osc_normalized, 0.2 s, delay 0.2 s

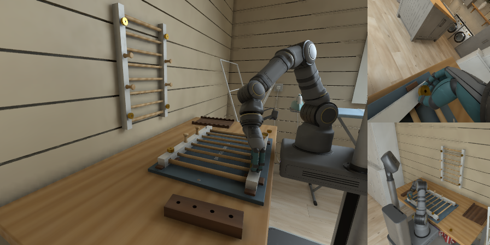R 252 412 62, 4 -13 -99, -32 94 -13, 19, tips 13 23 104, 20 55 106, 5 54 105. Base. Camera 207 930 309, 46 -85 -24, -88 -47 0

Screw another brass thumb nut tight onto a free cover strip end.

[0.012, 0.005, 0.002, 0.010, -0.007, -0.500, 0.90, -0.003, 0.027, -0.011, -0.001, -0.009, 0.000, 0.000, 0.000, 0.000, 0.000, 0.000, 0.000]
